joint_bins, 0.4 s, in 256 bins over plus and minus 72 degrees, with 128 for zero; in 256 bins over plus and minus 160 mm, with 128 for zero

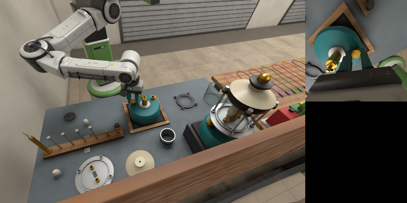R joints 71 78 -99 123 -105 89 93, 658 -53 98, 0 -1 -100, -65 -76 0, 28. Torso joints 441. Base. Camera 1107 -257 637, -54 39 -75, 55 83 4

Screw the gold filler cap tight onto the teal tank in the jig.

128 126 130 128 127 131 151 0 128 128 128 128
